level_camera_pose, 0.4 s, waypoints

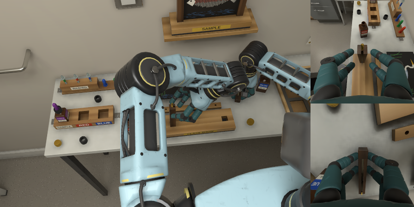R 261 878 558, 0 100 1, -98 0 18, 13, tips 19 -13 130, 19 16 131, -19 15 131, -19 -14 131. L 21 765 429, -70 71 -5, -6 0 100, 36, tips 18 26 131, 19 -26 131, -19 -26 131, -19 26 131. Base. Camera 894, -6 86 51, 100 7 0
R565719390500600501402500518013t500500500i500500500m500500500r500500500 L505691357430571495494500600036t500500500i500500500m500500500r500500500 B500500500

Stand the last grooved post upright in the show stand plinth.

R565717390500600501402500518000t500523488i500464477m500465477r500534479 L516677360438578495501507600036m500500501
